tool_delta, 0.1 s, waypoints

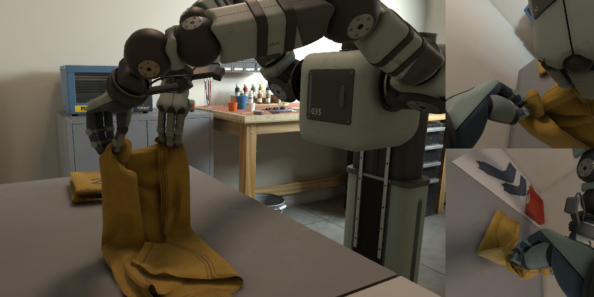R -87 121 703, -8 99 12, -1 12 -99, 0, tips 13 37 104, 17 48 105, 4 45 106, -10 41 102. L -194 122 645, -11 98 17, 80 19 -57, 1, tips 13 -30 105, 18 -43 105, 7 -44 106, -11 -38 102. Base. Camera 310, 0 19 98, 100 -1 0

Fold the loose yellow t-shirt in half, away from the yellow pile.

R495492501499501500500t503528483i500484493m500488494r500500499 L504491502499500500499t504468483i498518491m497511494r500500500 B500508500
